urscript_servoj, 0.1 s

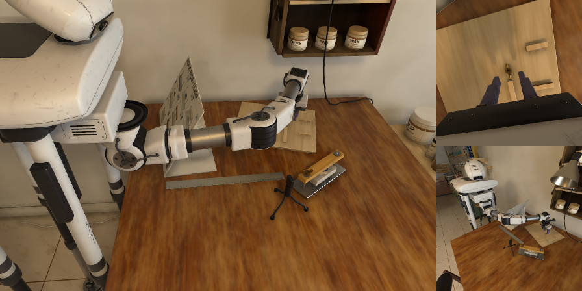R joints 1 94 -94 66 -82 72 -11, 799 405 862, 7 28 -96, 97 -26 -1, 40. Torso joints 584. Base. Camera 444 -659 1616, 4 76 -65, 100 -5 0
servoj([0.0095, 1.6331, -1.6359, 1.1458, -1.4259, 1.2519, -0.1878])
rq_move(163)
set_torso([0.584])
set_base([0.000, 0.000, 0.0000])

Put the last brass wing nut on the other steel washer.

servoj([-0.0400, 1.6229, -1.6337, 1.0674, -1.4131, 1.2761, -0.2653])
